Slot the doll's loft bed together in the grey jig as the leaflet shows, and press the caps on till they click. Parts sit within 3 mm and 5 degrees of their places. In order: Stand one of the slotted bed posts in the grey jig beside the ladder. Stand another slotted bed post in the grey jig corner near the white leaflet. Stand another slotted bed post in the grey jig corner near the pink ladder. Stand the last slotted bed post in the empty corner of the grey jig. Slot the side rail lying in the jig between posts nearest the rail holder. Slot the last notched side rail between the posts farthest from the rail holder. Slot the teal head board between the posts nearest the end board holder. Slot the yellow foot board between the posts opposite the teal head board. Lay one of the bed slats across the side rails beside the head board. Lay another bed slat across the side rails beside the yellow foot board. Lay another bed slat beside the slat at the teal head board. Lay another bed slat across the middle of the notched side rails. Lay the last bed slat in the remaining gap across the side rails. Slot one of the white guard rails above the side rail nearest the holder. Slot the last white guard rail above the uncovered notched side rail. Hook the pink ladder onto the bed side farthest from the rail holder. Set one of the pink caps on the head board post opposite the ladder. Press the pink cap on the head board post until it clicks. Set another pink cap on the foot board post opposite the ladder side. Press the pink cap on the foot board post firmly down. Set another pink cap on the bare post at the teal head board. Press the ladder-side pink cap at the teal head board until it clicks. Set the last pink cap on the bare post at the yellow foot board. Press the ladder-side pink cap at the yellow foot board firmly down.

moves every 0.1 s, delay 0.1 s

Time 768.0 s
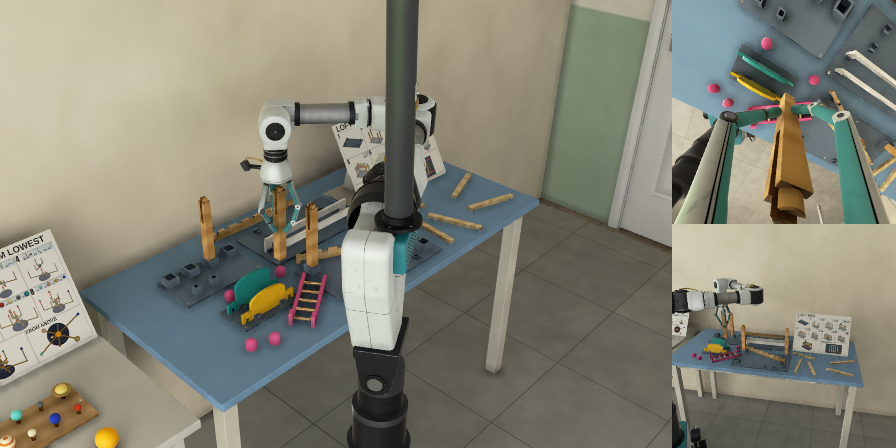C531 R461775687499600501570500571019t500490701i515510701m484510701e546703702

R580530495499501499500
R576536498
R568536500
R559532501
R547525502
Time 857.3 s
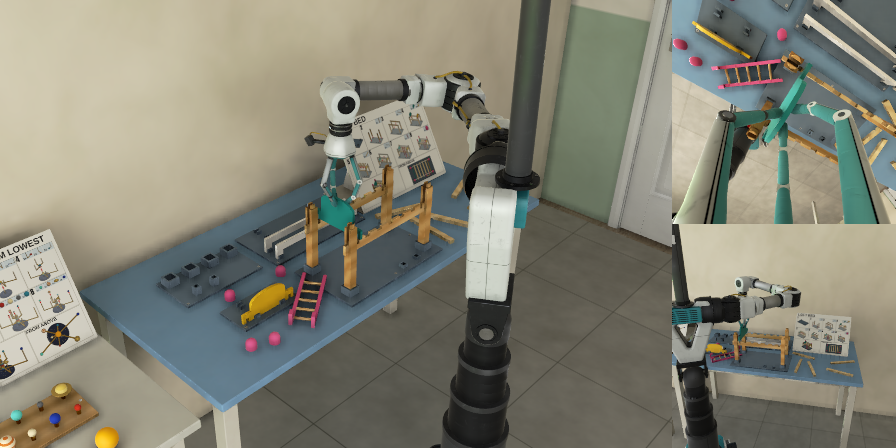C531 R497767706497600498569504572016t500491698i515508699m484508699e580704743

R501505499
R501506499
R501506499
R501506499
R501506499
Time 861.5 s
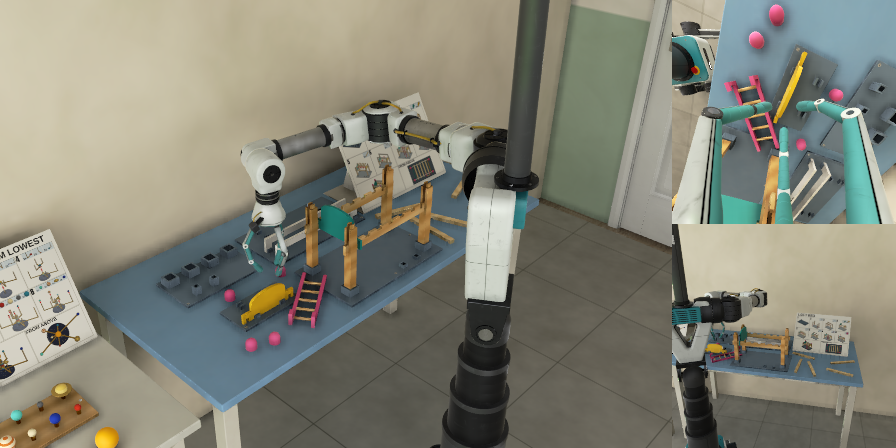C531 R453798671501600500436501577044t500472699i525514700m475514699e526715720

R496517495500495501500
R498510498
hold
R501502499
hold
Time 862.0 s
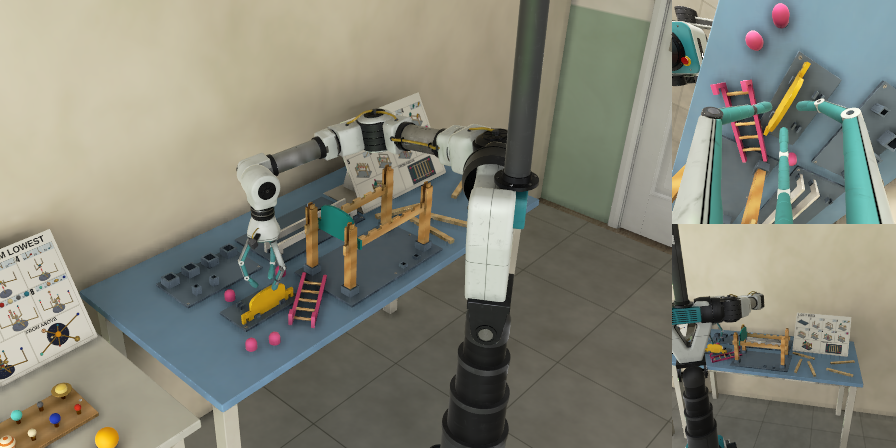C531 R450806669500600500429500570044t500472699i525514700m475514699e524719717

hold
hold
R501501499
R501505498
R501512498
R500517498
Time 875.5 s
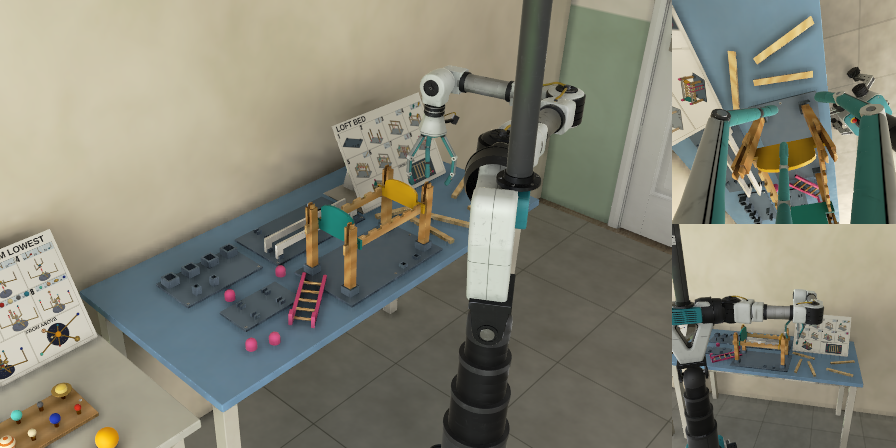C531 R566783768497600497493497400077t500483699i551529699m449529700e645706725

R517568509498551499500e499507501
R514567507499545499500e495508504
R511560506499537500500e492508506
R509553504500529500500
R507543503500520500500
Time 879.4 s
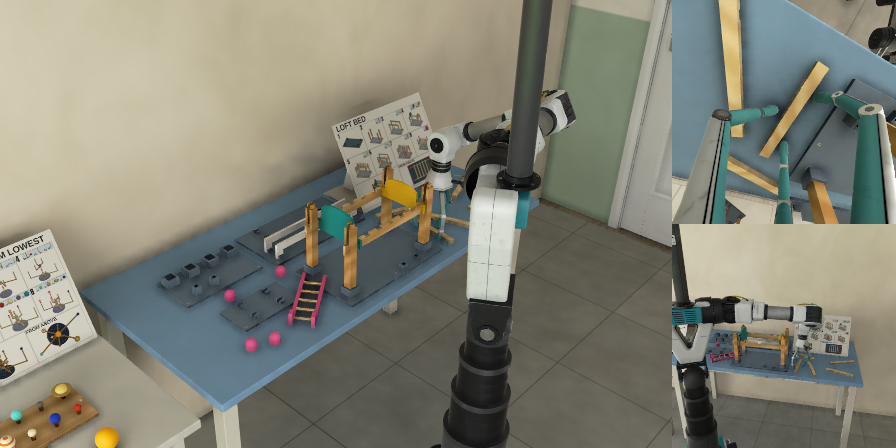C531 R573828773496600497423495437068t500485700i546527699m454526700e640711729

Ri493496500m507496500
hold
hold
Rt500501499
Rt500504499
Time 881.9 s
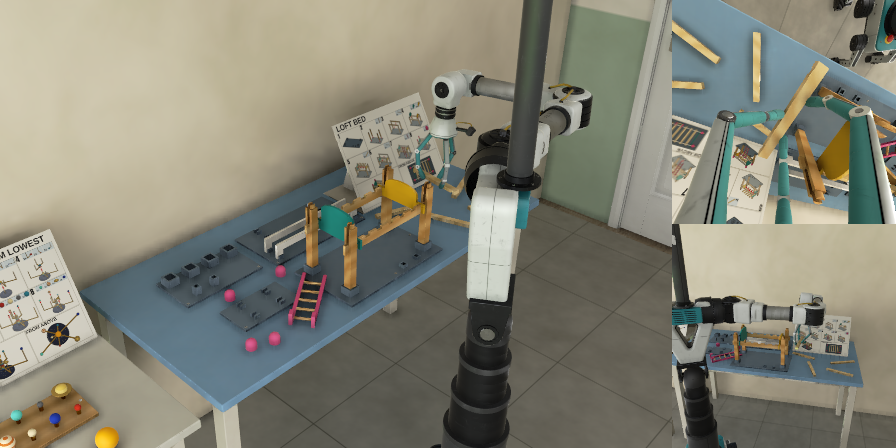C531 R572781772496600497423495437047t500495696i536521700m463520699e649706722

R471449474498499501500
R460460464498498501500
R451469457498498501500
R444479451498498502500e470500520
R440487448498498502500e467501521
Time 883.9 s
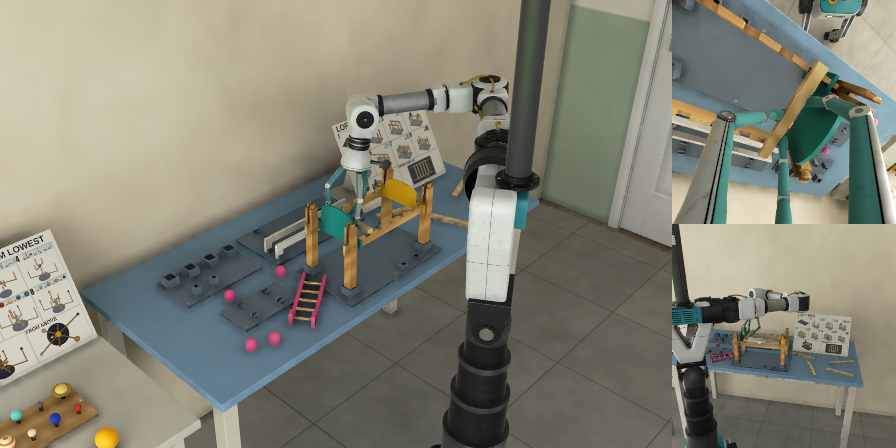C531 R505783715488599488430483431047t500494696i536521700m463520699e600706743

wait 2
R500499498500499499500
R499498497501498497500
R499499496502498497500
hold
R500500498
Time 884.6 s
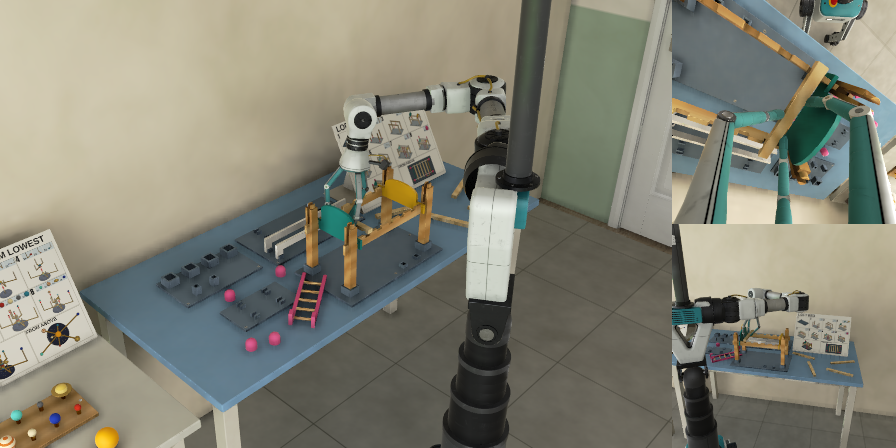C531 R504783714491599489430485430047t500494696i536521700m463520699e597706743

hold
R501501499
R500503499
R501505498
R501505498
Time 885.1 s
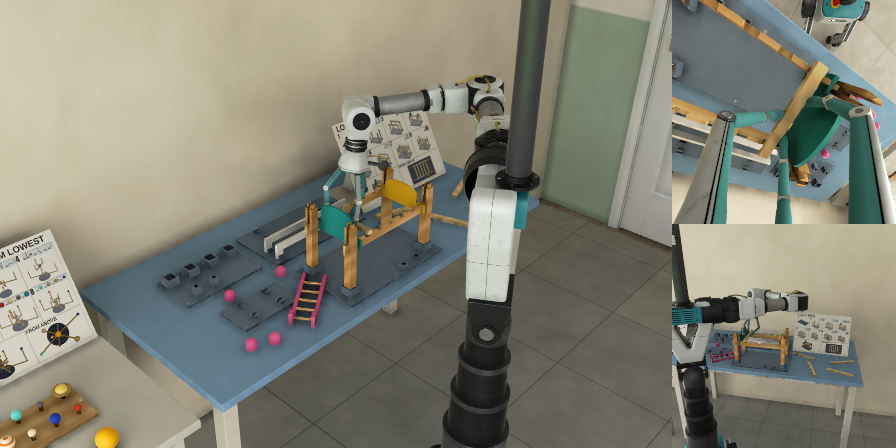C531 R504784714491599490430486429047t500494696i536521700m463520699e597706743

R501505498
R500505499
R500506499
R500506499
R501504499
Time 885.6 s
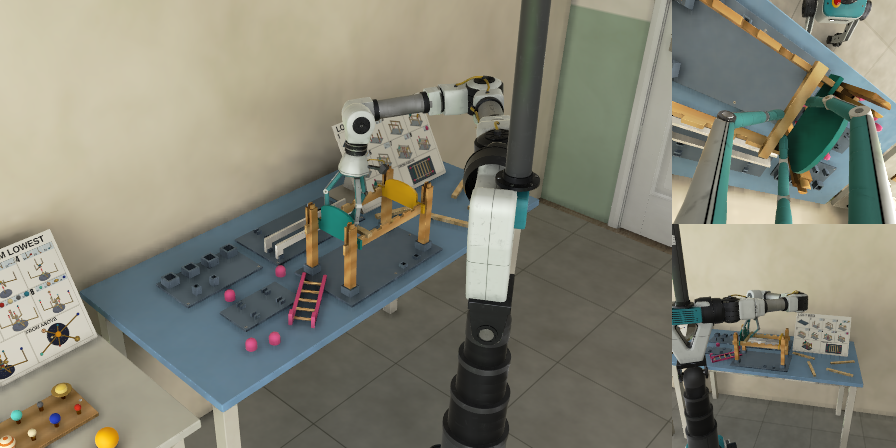C531 R504787714491599490431486429047t500494696i536521700m463520699e596707743

R501499499
R501498499i501501499m501501501
Ri502501498m501502501
Ri503501498m501502501
Ri503498498m501498500
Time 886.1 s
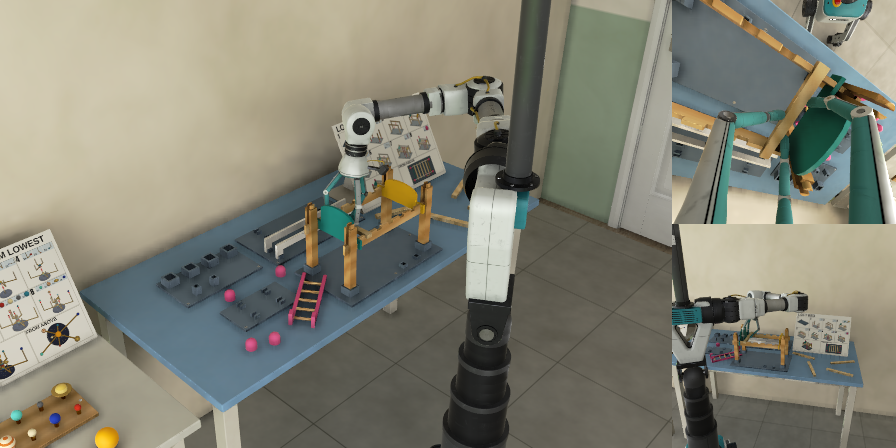C531 R504787714491599490431486429048t500496695i537524699m463524700e596707743

Ri501495500m501495500
Ri499492501m501491499
R501498498500500499500
R502497499501501499500
Ri497498501m500499500
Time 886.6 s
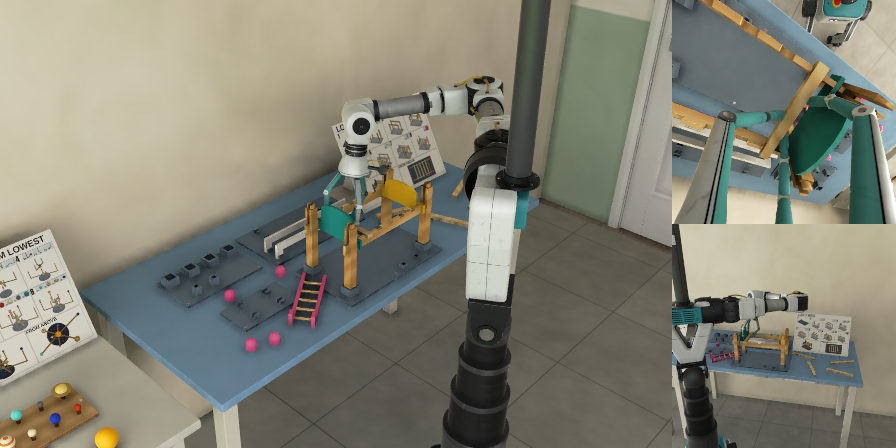C531 R504787714492599490430487429048t500495696i538522699m463521700e596707743

R502498499i495498500m501499499
R502499499i494497500m501498499
R501500499i494494499m501496499
R501501499i495492499m501494499
R501502499i498491499m502492499
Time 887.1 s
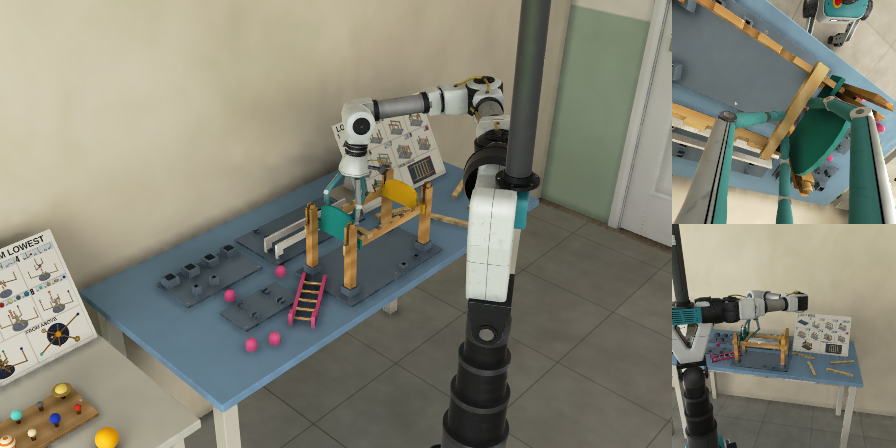C531 R505787715492599490430488430047t500496695i535523700m463523699e596707743

R501503499
R501504499
hold
hold
hold
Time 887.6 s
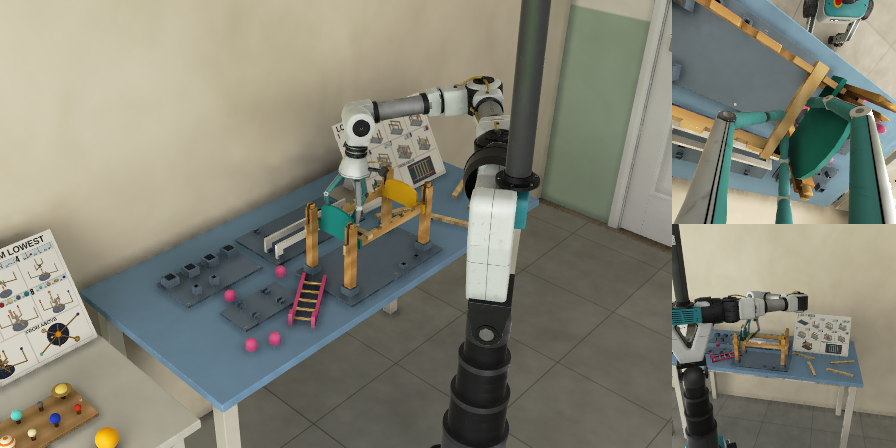C531 R505788714492599490430487430047t500495696i536521700m463522699e596707743

Rt500495500i509505501m491505501
Rt500497499
Rt500497499i509505500m491505500
R500499498t500497501i508505500m493505500
Rt500496502i507504499m495503499
Ri504502499m497502500
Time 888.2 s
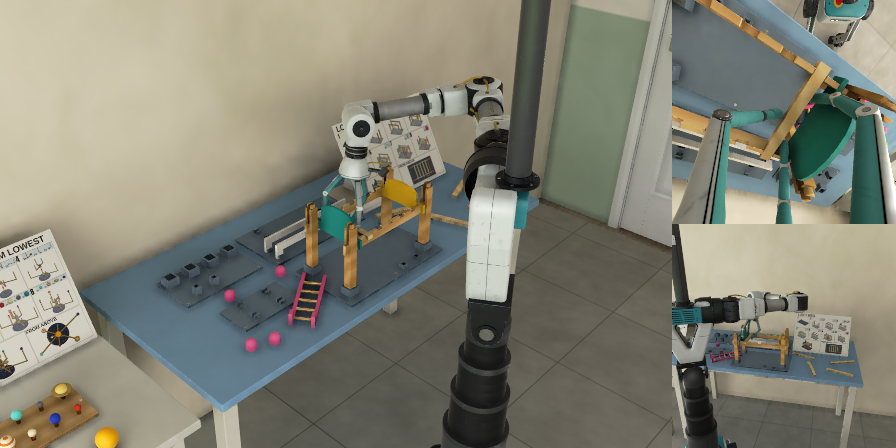C531 R505789715492599490430488430068t500490696i548528700m451529700e596707743

Rt500498502m499500500
Rt500498502
Rt500498502
Rt500498501
R501499499t500498501
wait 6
R501495499
R501490499
R501481498
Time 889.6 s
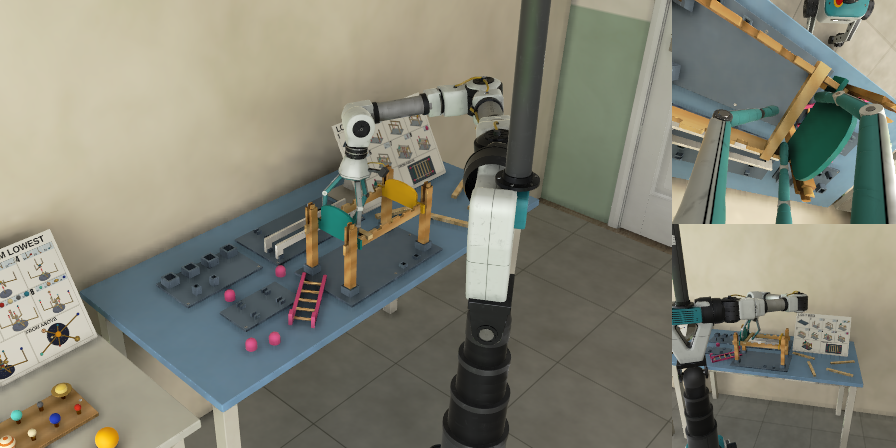C531 R505789715492599490430488430075t500485700i550529699m450529699e596707743

R501472498
R501462498
R501456498
R501456499
R501460498
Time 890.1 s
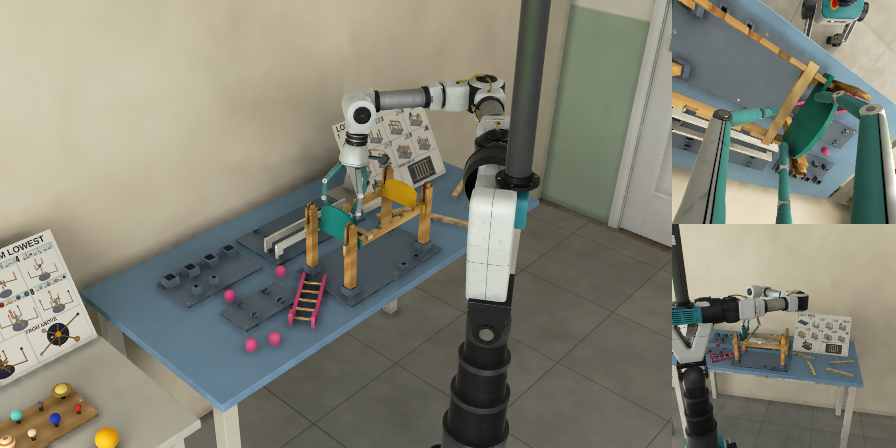C531 R505778715492599491430487430075t500485700i550529699m450529699e597706743

R501468499
R501476498
R501484499
R500489499
hold
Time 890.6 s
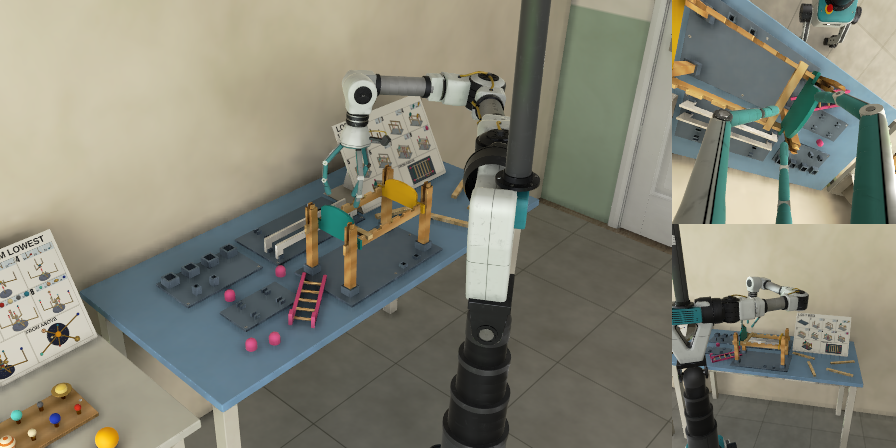C531 R505765714492599490430487430075t500485700i550529699m450529699e596704743

hold
hold
hold
B499497500
B496489500
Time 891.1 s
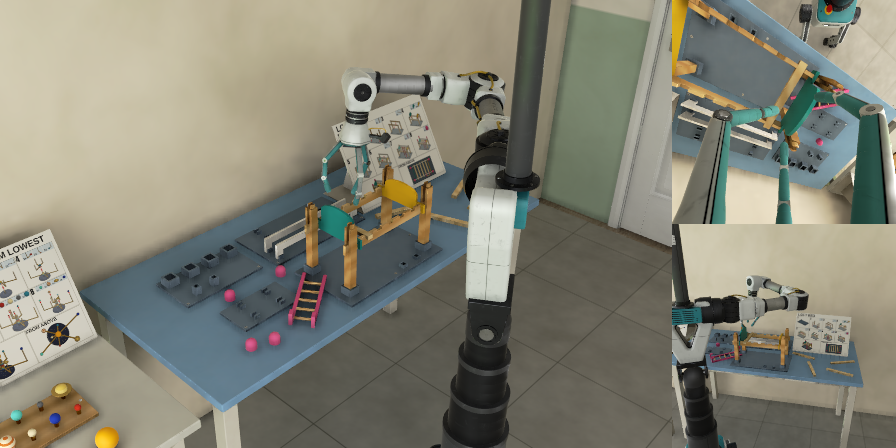C531 R505764715492599490430488430075t500485700i550529699m450529699e596704743

B491478501
R503500502 B486466501
B482456501
B479449501
B477445502
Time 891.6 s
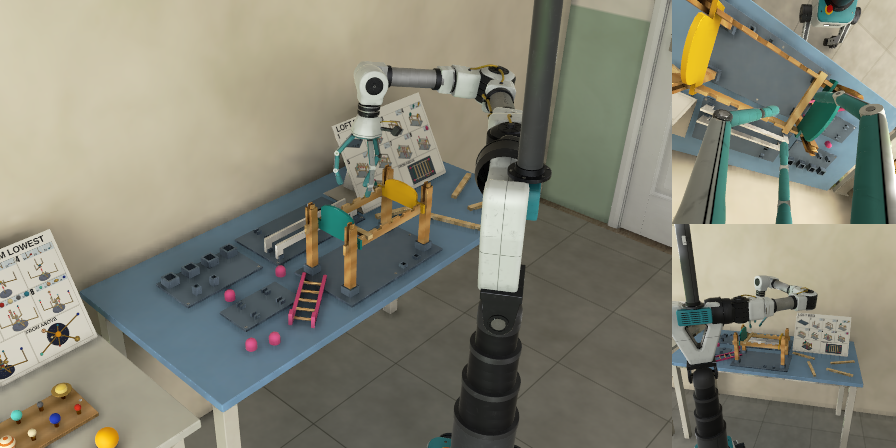C531 R515764727492599491430488430075t500485700i550529699m450529699e605704755

B475443502
B475444502
B477446501
B480451501
B483459501
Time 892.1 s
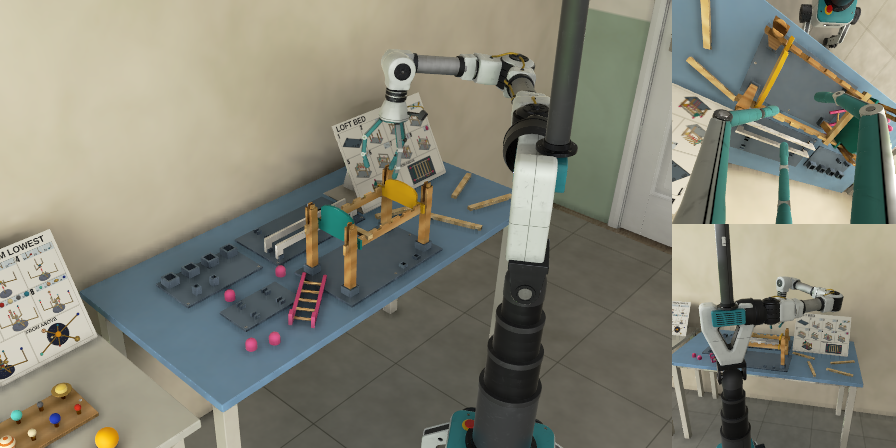C531 R535764754492599490430487429075t500485700i550529699m450529699e624704781

B486469501
B491479500
hold
hold
hold
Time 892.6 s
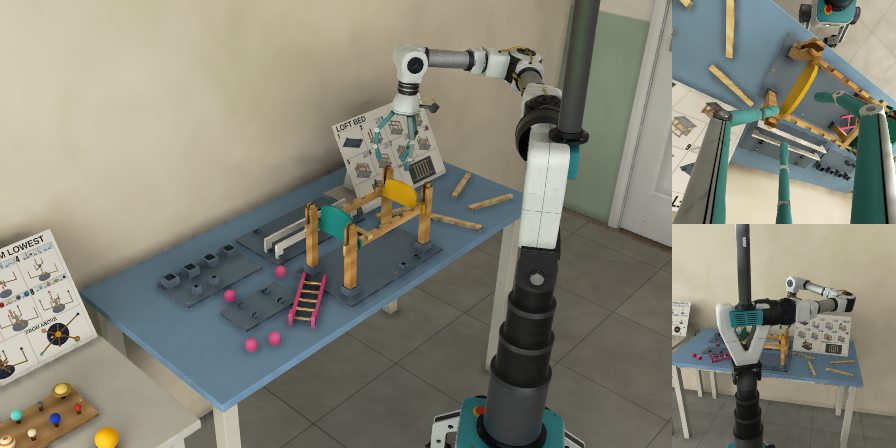C531 R542764764492599490430487429075t500485700i550529699m450529699e632704794

hold
hold
hold
hold
hold
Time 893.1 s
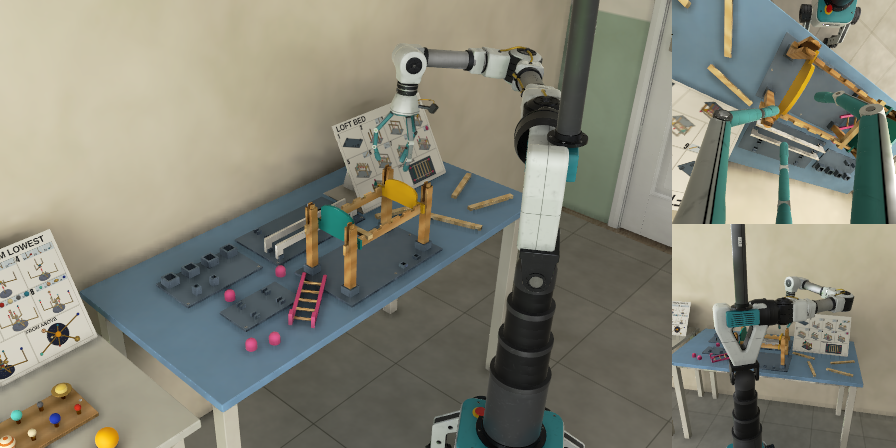C531 R542764763492599490430488429075t500485700i550529699m450529699e632704793

hold
hold
R501497501
R502495504
R502495510
R503498515
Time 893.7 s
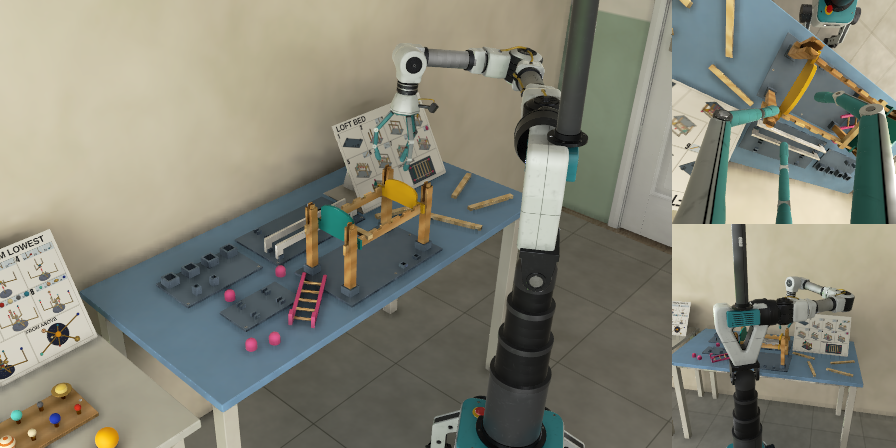C531 R542764764492599490430488429075t500485700i550529699m450529699e633704793

R504508522
R505521527500499500500
R506536531501492500500
R506549533502484500500
R505558534504471501500
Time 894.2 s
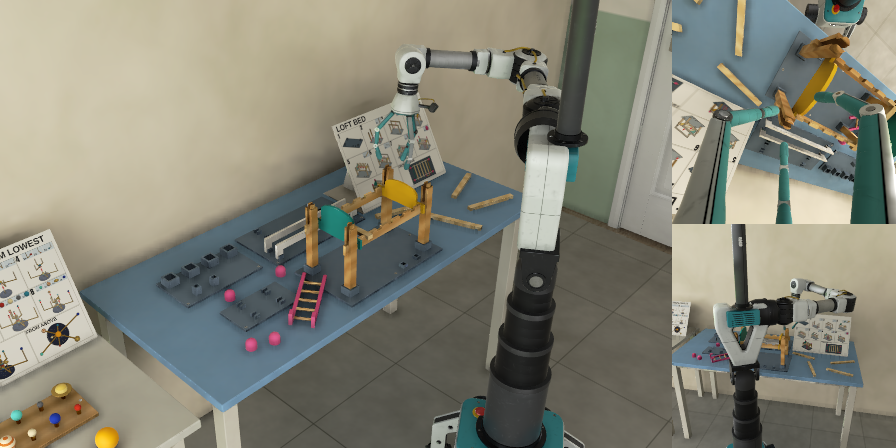C531 R543769773492599490432488428075t500485700i550529699m450529699e637705793

R505564535505461501500
R506566536505452501500
R506567535505447500500
R505565533504447500500
R505562531504451500500
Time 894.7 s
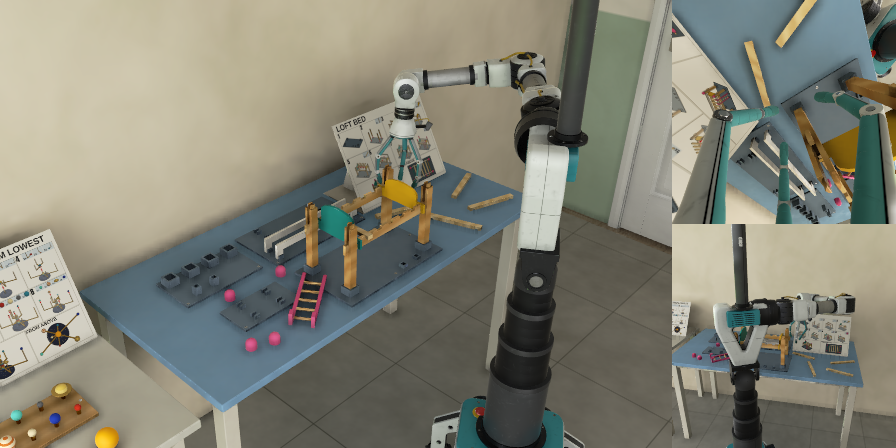C531 R546795789497600492479492403075t500485700i550529699m450529699e636708793

R505554528503459500500
R505546523502468500500
R504535518501477500500
R502526513501485500500
R502517509501491500500e491503500
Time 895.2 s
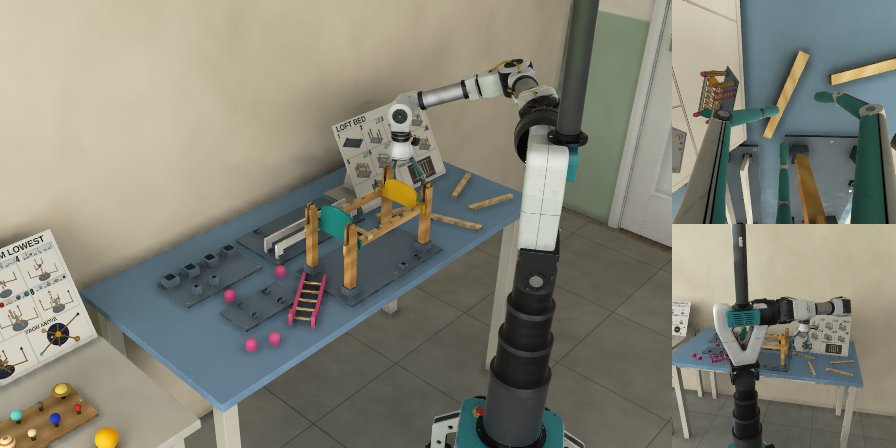C531 R548818800502600494535494406075t500485700i550529699m450529699e629713793

R501510504
hold
R501500500
hold
hold
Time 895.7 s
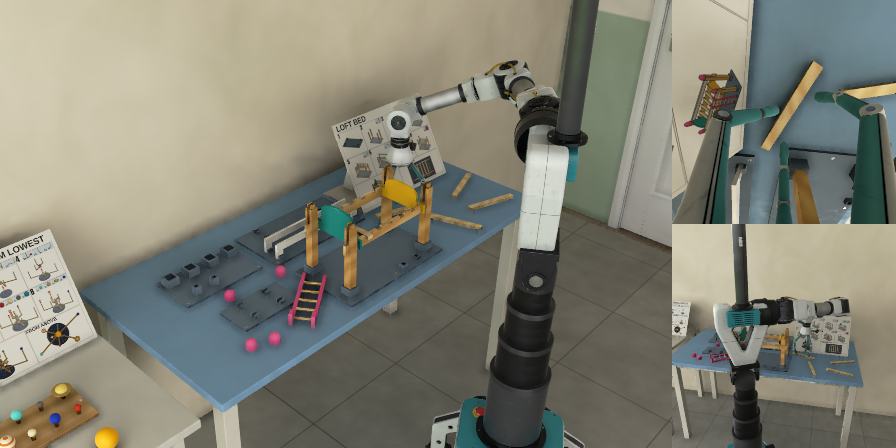C531 R548823803502600495542494410075t500485700i550529699m450529699e627714793

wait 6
R501500499
R501502499
R500506499
R500509498
R500510498
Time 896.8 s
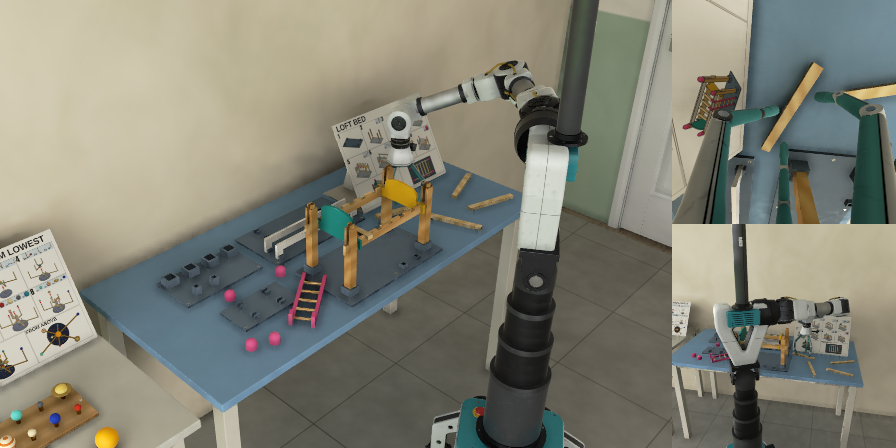C531 R548824803502600495542495409075t500485700i550529699m450529699e627714793

R500509498
R501505498
R501503498
hold
hold
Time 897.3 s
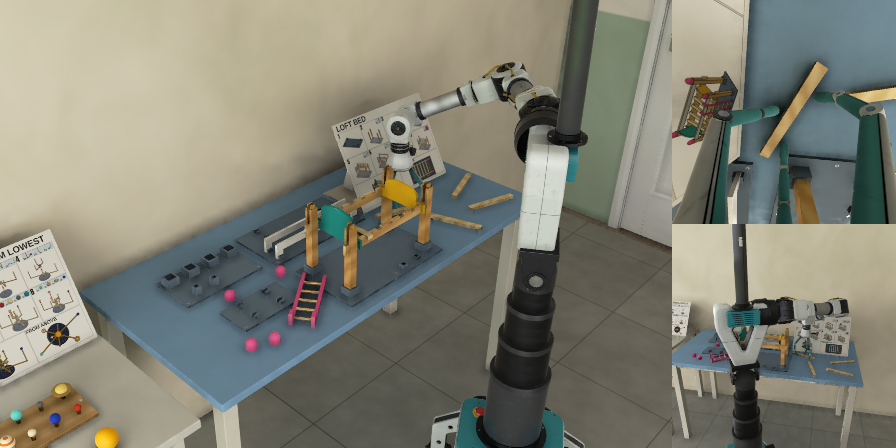C531 R548827803502600495542495409075t500485700i550529699m450529699e626715793

hold
Rt500506500i491495500m509495500
Rt500510497
Rt500510497i491495500m509495500
Rt500510496i493496500m507496500
Rt500508497
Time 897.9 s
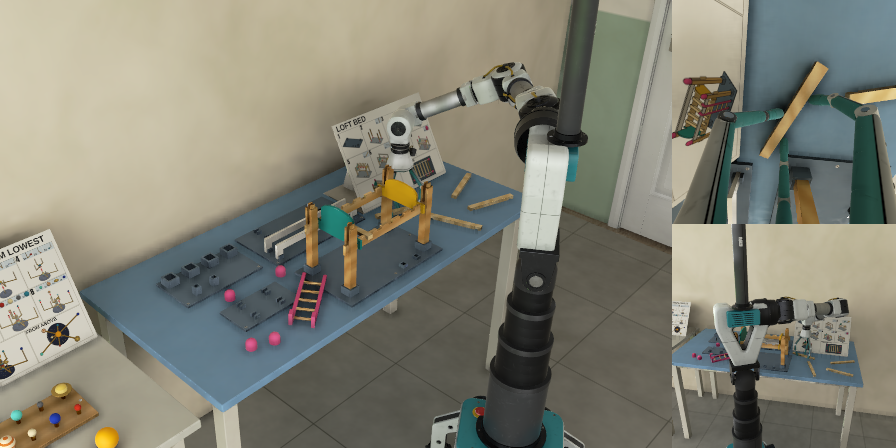C531 R548828803502600495542495409056t500494697i542524699m458524700e626715793

Rt500509496i495496500m506496500
Rt500509496i494494500m507493500
Ri494492499m507491499
Rt500508497i494490499m505490499
Ri495489499m503490499
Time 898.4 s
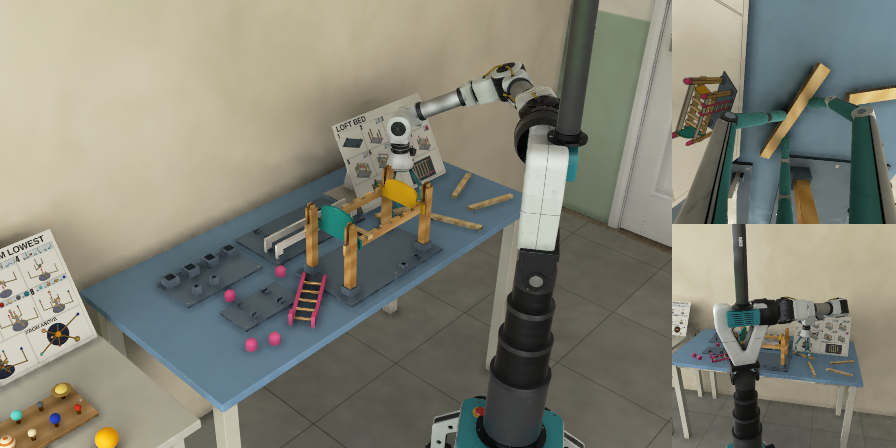C531 R548828803502600495542495409047t500498695i537524700m464523700e626715793

hold
hold
R500494499
R500488498
R500478498
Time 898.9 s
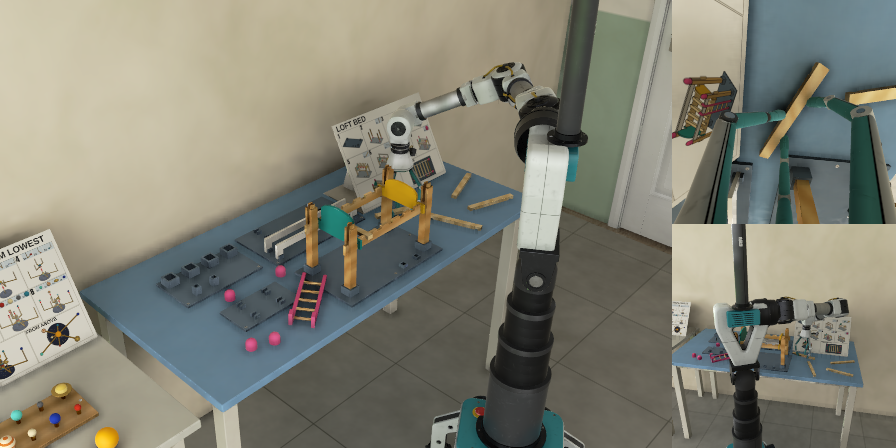C531 R548827803502600495542495409047t500496696i537522700m463522700e626715793

R500468498500499500500
R494456497501497500500
R484447496501493500500
R465440491501486500500
R448436486501479499500
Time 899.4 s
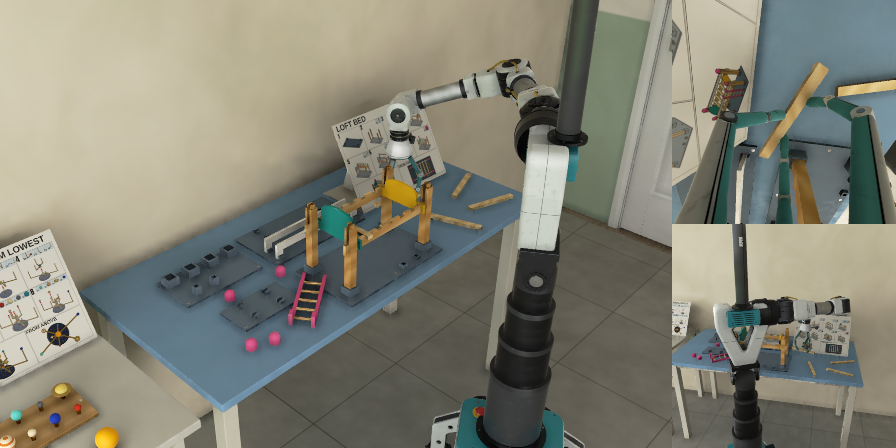C531 R546814803502600496545496411047t500496696i537522700m463522700e628712793

R434436480501471499500
R428439475502466499500e431493492
R430445469502461499500e430491488
R436452465502458498500e435487485
R449462460502456498500
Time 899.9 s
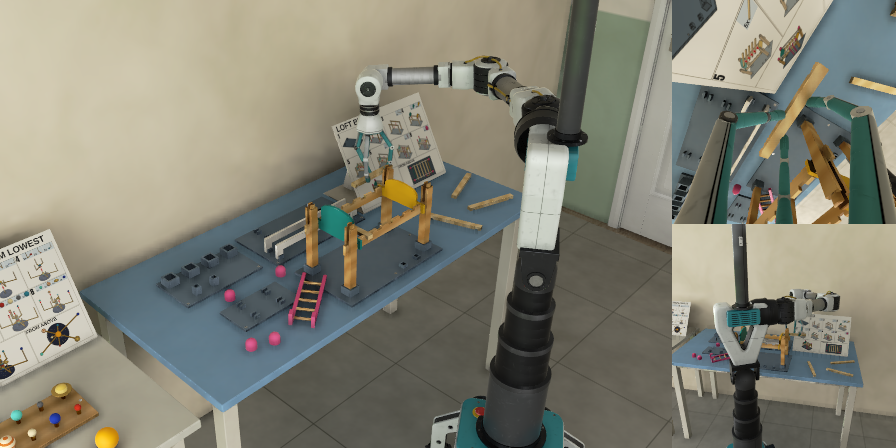C531 R520790795504600499576496435047t500496696i537522700m463522700e607709791

R463471457502456498500
R479481454502456497500
R494488451502456497500
R510493448501456496500
R524497445500456496500
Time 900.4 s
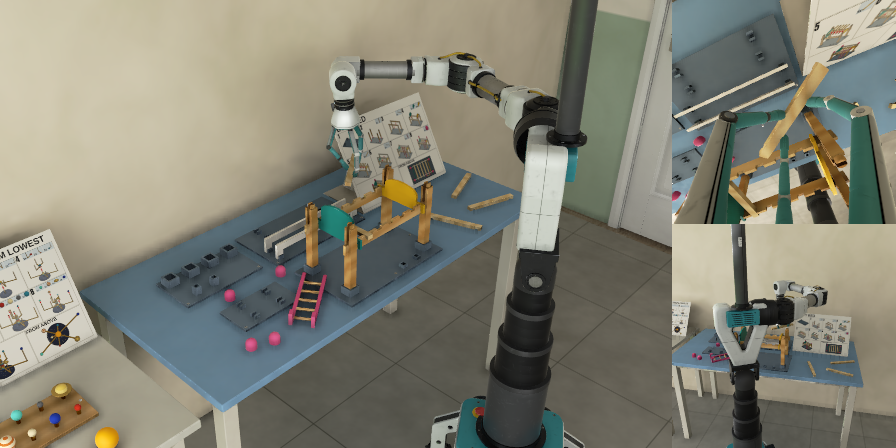C531 R505779779507600505600493493047t500496696i537522700m463522700e589706786

R538498444500457495500
R548500444499460495500
R553502449499465495500
R553506454499470495500
R546509463499477496500e516501505
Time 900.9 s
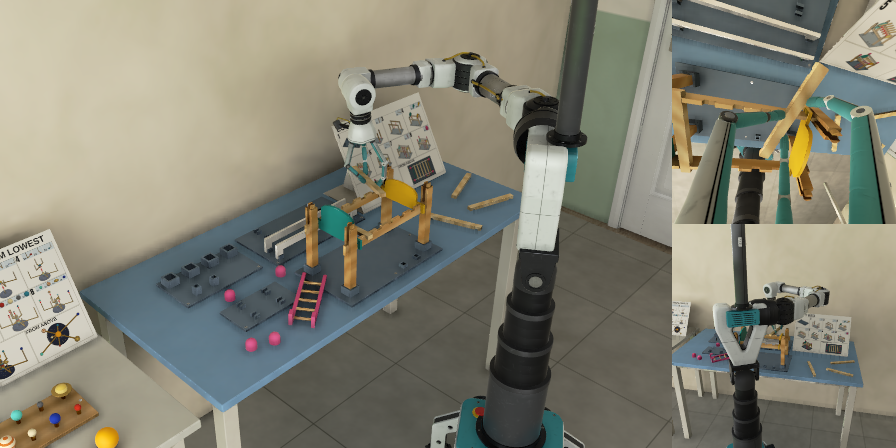C531 R520778757509599510586488550047t500496696i537522700m463522700e594706788

R538511471499482496500
R526510480499488497500
R517507487
R509503493500497499500
R505501496500499499500
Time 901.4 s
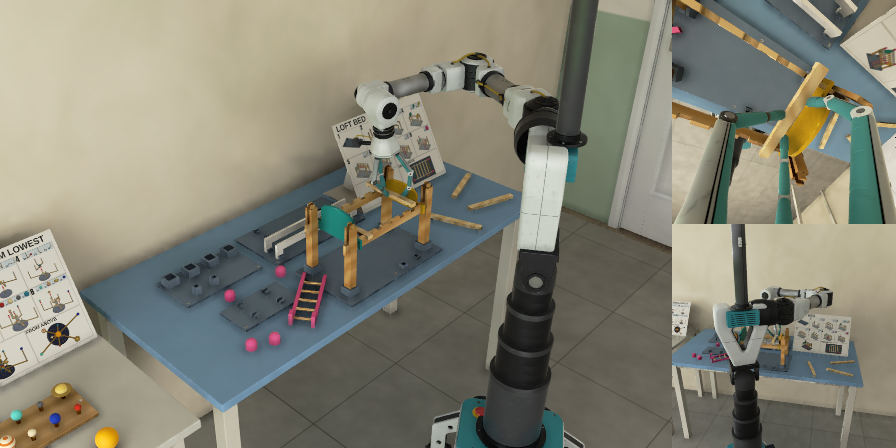C531 R534783745510599512570485570047t500496696i537522700m463522700e598706789

R502499498
hold
hold
hold
R501499499
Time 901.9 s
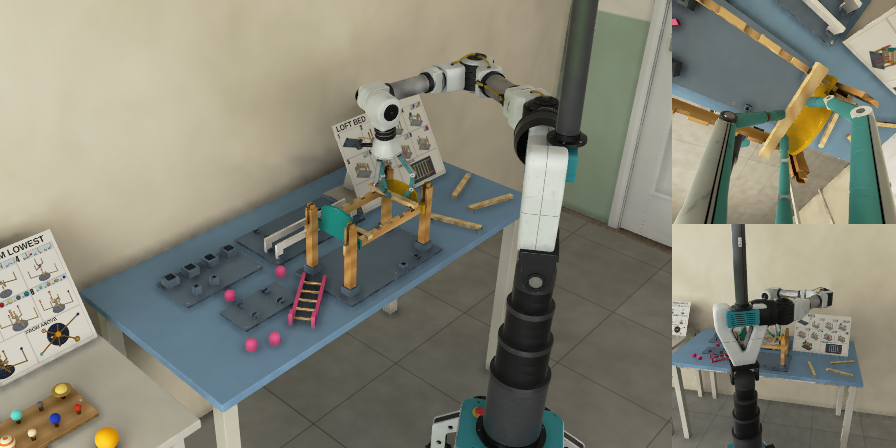C531 R535783745511599512569484571047t500496696i537522700m463522700e598707789

R501500499500500499500
hold
R500501499
R500502499501500500500
R501504499
R501505499
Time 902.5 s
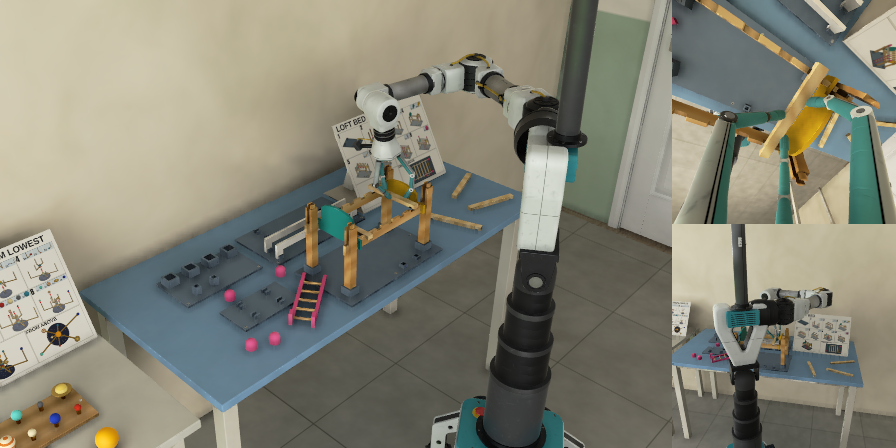C531 R535784745512599512569483571047t500496696i537522700m463522700e598707789

R501505499
R500506498
R500506498
R501506498
R501505499
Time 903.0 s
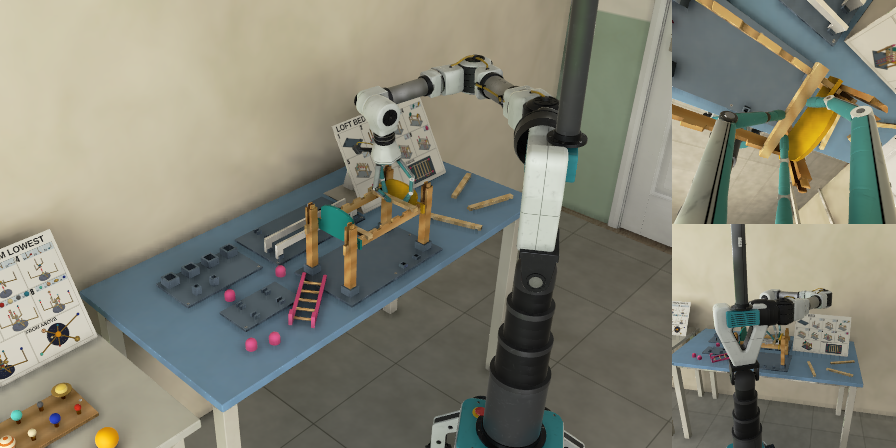C531 R535787745512599513569483571047t500496696i537522700m463522700e597708789

R501504499
hold
hold
hold
Rt500497499i509505501m491505501
hold
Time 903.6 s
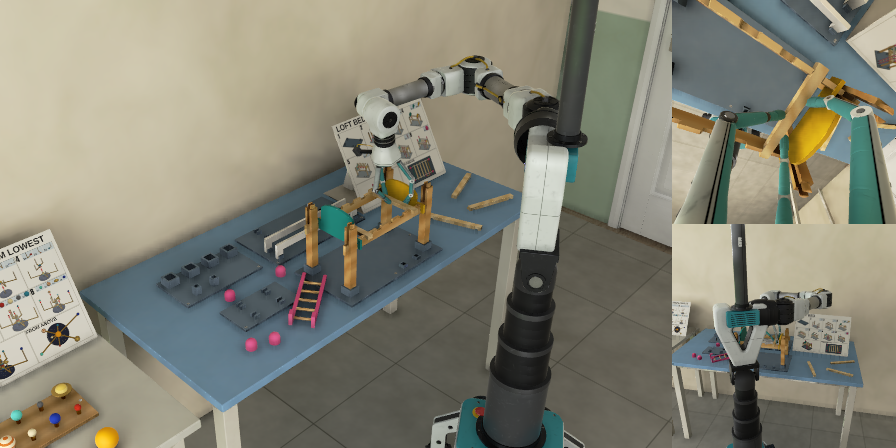C531 R535788745512599512569483571047t500496696i537522700m463522700e597708789

Rt500497499i509505500m491505500
Rt500496499i505503499m495503499
Rt500492502i501501499m499501499
Rt500490503i500499499m500500499
Rt500490503
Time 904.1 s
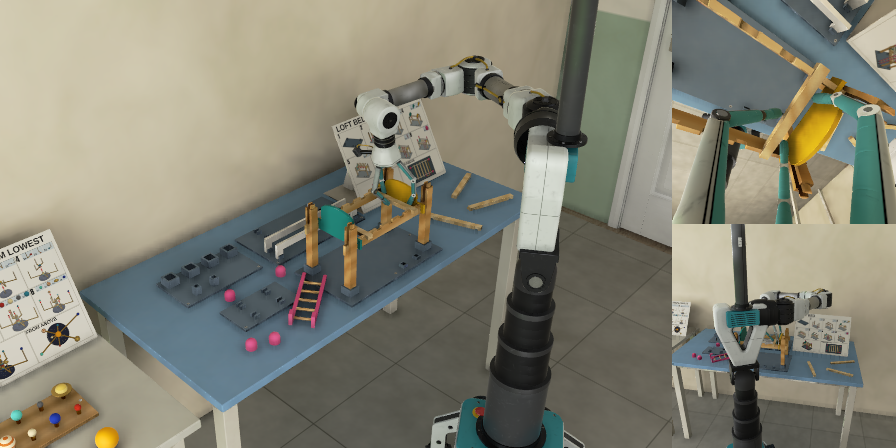C531 R535788745512599512569483571068t500488696i547528700m453528700e597709789

Rt500491503
Rt500493502
hold
hold
Ri492495500m508495500
hold
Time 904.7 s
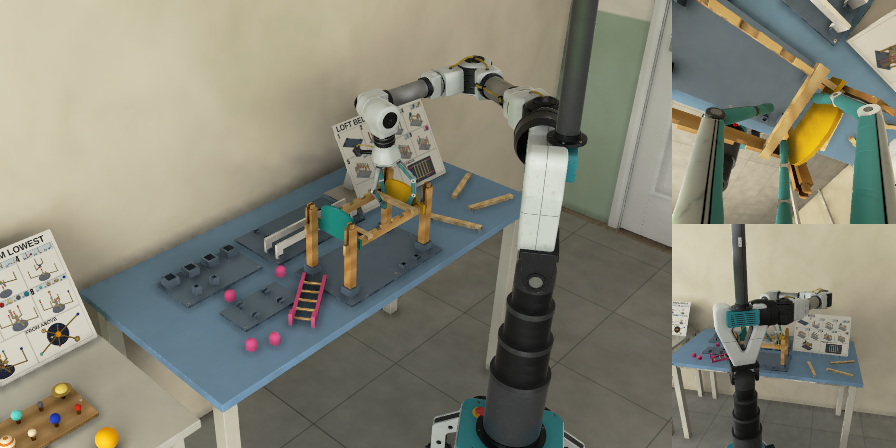C531 R535788745512599512569483571075t500476699i547527699m454527699e597709789

Ri492496500m507495500
Ri495497500m504498500
Ri493496500
Ri494496500
Ri495496500
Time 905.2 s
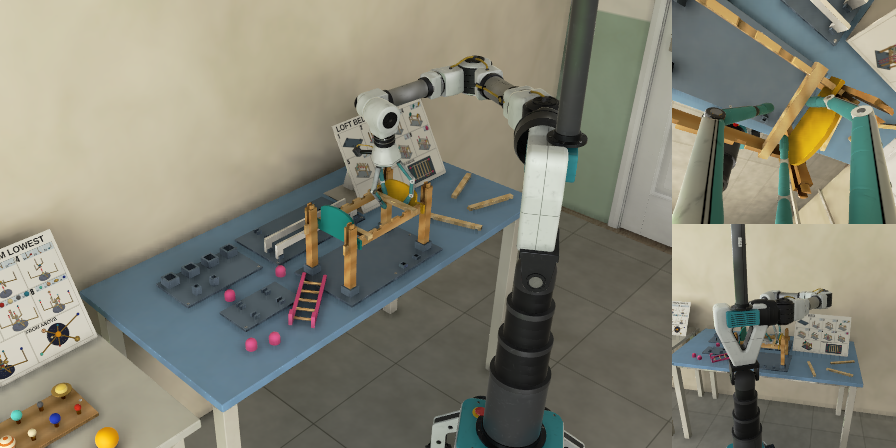C531 R535788745512599512569483571060t500476699i536521700m463522699e597709789

Ri499498500
Ri503500500
Ri506501499
Ri507502499
Ri506502499
